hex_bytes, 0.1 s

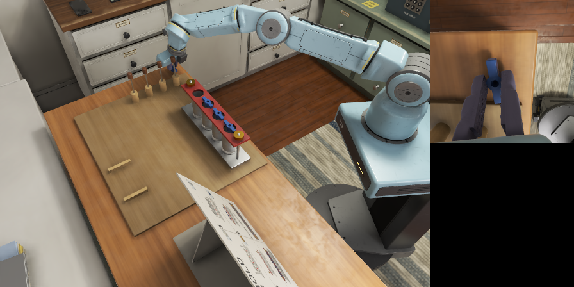R -173 811 1087, -23 94 25, 73 0 68, 17. Camera 1703, -1 76 65, 100 2 0

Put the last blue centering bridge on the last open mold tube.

84D804719800800800DCD
